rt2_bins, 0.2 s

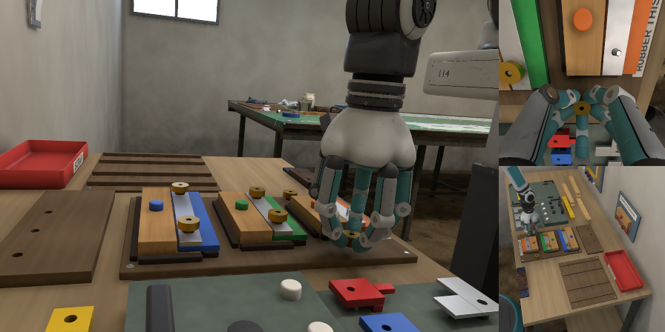R 444 177 26, 0 -1 -100, -60 80 -1, 20, tips 0 -18 146, 16 -5 145, 10 14 146, -10 15 146, -17 -5 146. Base. Camera 672 543 195, -24 -94 -23, -97 23 8

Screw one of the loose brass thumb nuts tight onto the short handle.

0 128 128 142 128 128 130 247 128 128 128 128 128 128 128 128 128 128 128 128 128 128 128 128 128 128
